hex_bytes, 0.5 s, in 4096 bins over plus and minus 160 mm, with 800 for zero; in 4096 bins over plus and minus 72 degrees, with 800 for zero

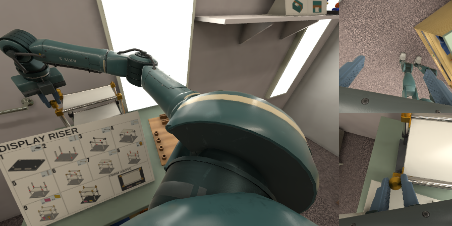R -430 274 411, -27 94 20, 63 2 78, 21. L -495 272 -222, 0 100 0, 44 0 90, 110. Base. Head -64 38. Camera 572, 0 62 78, 100 0 0

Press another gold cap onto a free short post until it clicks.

7C78158DC800800800FFF800800800800800800000800800800800800
